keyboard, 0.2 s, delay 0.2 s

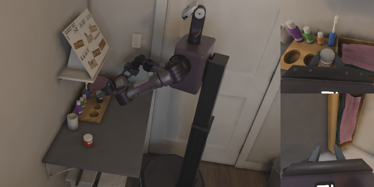R -44 1042 1711, -51 83 21, -85 -53 3, 45. L -212 1063 1488, -79 61 3, 3 0 100, 44. Base. Camera 1160, 4 57 82, 100 -7 0

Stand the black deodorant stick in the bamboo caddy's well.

L> f4 x4
